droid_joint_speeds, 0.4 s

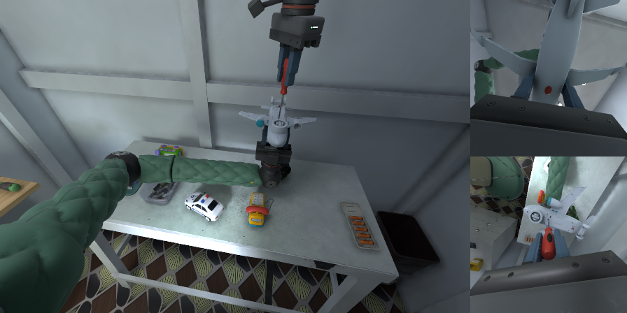R joints 142 28 -118 112 131 -76 125, 625 -27 542, 3 1 -100, 84 54 3, 22. L joints 66 27 -92 106 -115 -96 99, 650 -27 396, 0 0 100, 0 100 0, 51. Torso joints 665. Base. Head 9 39. Camera 148 14 685, 76 13 -64, 16 -99 0

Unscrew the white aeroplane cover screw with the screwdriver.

[-0.31, 0.12, 0.38, 0.00, -0.22, -0.27, -1.90, 1.00, 0.00, 0.00, 0.00, 0.00, 0.00, 0.00, 0.00, 0.62, -0.002, 0.000, 0.000, 0.000, 0.00, 0.00]
